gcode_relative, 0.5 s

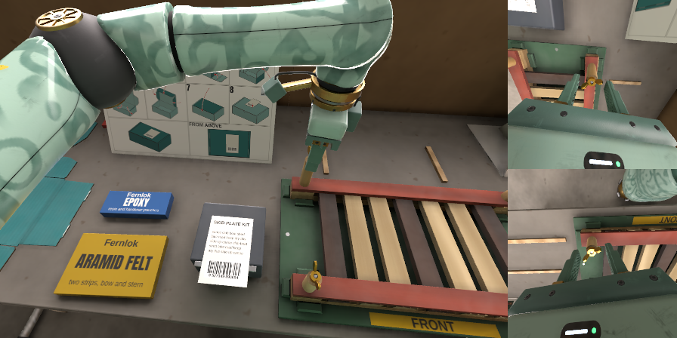R 267 -483 935, 1 0 -100, -20 98 0, 46. L 470 -77 967, 1 1 -100, 99 -16 1, 46. Base. Head 5 52. Camera 172 6 1291, 61 5 -79, 9 -100 0

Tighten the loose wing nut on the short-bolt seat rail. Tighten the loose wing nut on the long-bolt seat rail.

T1 G91 G1 X0.6 Y0.4 Z0.4 A-0.5 B0.0 C64.1 S46.1
T2 G91 G1 X0.3 Y1.6 Z0.3 A-0.6 B-0.4 C64.6 S46.1
